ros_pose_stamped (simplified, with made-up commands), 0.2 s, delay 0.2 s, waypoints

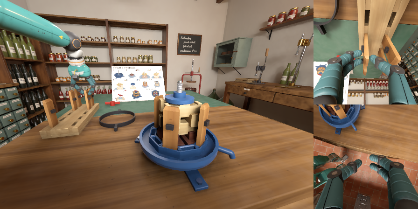R 440 -217 203, 21 34 -92, 82 -58 -3, 17, tips 0 -18 146, 12 17 147, -12 17 147. L 587 618 129, 30 27 -92, -62 79 3, 18, tips 0 18 146, 12 -17 147, -12 -17 146. Base. Head 24 17. Camera 193 38 241, 87 39 -30, 41 -91 0
right_pose: {position: {x: 0.4402, y: -0.2172, z: 0.2033}, orientation: {x: -0.871, y: -0.447, z: -0.176, w: 0.106}}
right_gripper: {position: 0.0173}
right_thumb: {thumb_x: 0.0000, thumb_y: -0.0177, thumb_z: 0.1458}
right_index: {index_x: 0.0115, index_y: 0.0167, index_z: 0.1466}
right_middle: {middle_x: -0.0115, middle_y: 0.0167, middle_z: 0.1466}
left_pose: {position: {x: 0.5870, y: 0.6180, z: 0.1290}, orientation: {x: -0.316, y: 0.926, z: 0.082, w: 0.188}}
left_gripper: {position: 0.0178}
left_thumb: {thumb_x: 0.0000, thumb_y: 0.0182, thumb_z: 0.1456}
left_index: {index_x: 0.0115, index_y: -0.0168, index_z: 0.1466}
left_middle: {middle_x: -0.0115, middle_y: -0.0166, middle_z: 0.1464}
base: {forward: 0.0000, left: 0.0000, turn_left: 0.000}
head: {pan: 0.419, tilt: 0.300}

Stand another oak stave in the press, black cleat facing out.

right_pose: {position: {x: 0.4402, y: -0.2172, z: 0.2030}, orientation: {x: -0.875, y: -0.440, z: -0.174, w: 0.104}}
right_gripper: {position: 0.0174}
right_thumb: {thumb_x: 0.0000, thumb_y: -0.0171, thumb_z: 0.1457}
right_index: {index_x: 0.0115, index_y: 0.0168, index_z: 0.1466}
right_middle: {middle_x: -0.0115, middle_y: 0.0163, middle_z: 0.1466}
left_pose: {position: {x: 0.5871, y: 0.6179, z: 0.1278}, orientation: {x: -0.316, y: 0.926, z: 0.082, w: 0.188}}
left_gripper: {position: 0.0074}
left_thumb: {thumb_x: 0.0000, thumb_y: 0.0132, thumb_z: 0.1456}
left_index: {index_x: 0.0115, index_y: -0.0118, index_z: 0.1466}
left_middle: {middle_x: -0.0115, middle_y: -0.0116, middle_z: 0.1464}
base: {forward: -0.0001, left: 0.0001, turn_left: 0.000}
head: {pan: 0.417, tilt: 0.300}
